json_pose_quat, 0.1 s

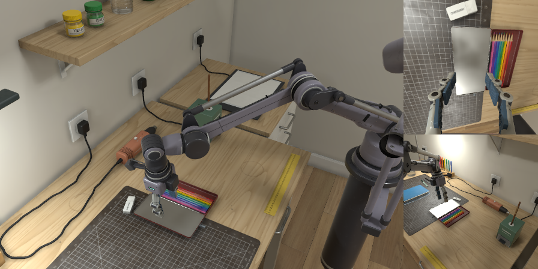R 485 378 83, 0 -21 -98, 0 -98 21, 60. Camera 73 1006 888, 35 -71 -60, -88 -47 3
{"arm": {"position": [0.485, 0.378, 0.083], "rotation": [0.106, 0.994, 0.001, 0.000], "gripper": 0.060}}

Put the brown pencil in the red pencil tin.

{"arm": {"position": [0.487, 0.373, 0.084], "rotation": [0.114, 0.993, 0.014, 0.002]}}
